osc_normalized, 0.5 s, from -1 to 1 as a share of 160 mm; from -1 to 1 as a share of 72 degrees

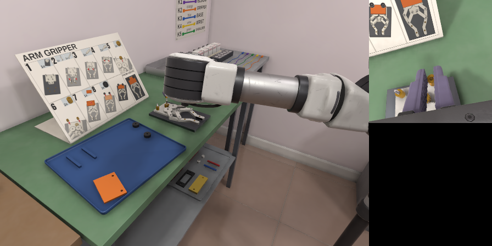R 865 -196 74, 81 0 -58, 0 -100 0, 11. Base. Camera 362 499 467, 43 -73 -53, -85 -53 4

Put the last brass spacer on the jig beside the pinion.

[0.000, -0.001, -0.052, 0.000, 0.000, 0.007, 1.00, 0.000, 0.000, 0.000]
